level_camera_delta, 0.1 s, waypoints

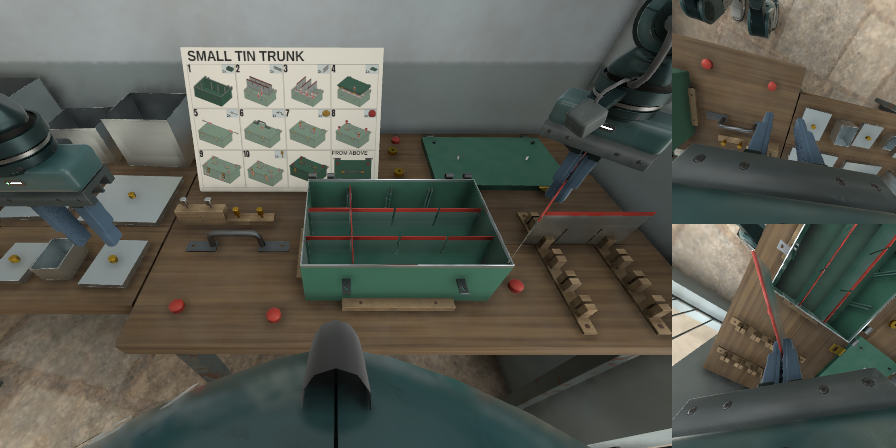R 310 281 315, 0 100 -1, -72 1 69, 1. L -307 295 246, 0 100 0, -100 0 0, 30. Base. Head 0 48. Camera 1285, 0 74 67, 100 0 0

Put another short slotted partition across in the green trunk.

R469500506500482501499 L500500500500500500500 B500500500 E500500
